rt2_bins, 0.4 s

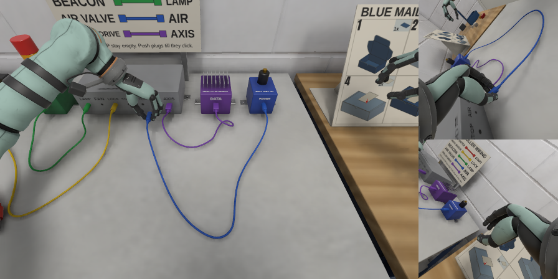R 540 -352 187, 43 21 -88, 79 38 48, 21, tips 13 23 104, 18 57 106, 4 56 105. L 591 155 64, -1 0 -100, -1 100 0, 8, tips 13 -27 104, 17 -48 105, 4 -48 105. Base. Head 0 34. Camera 213 -1 407, 65 0 -76, 0 -100 0

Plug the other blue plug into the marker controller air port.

0 128 128 128 128 128 128 186 128 128 128 128 128 128 128 128 128 151 126 116 128 128 127 255 128 128 128 128 128 128 128 128 128 128 128 128 128 128
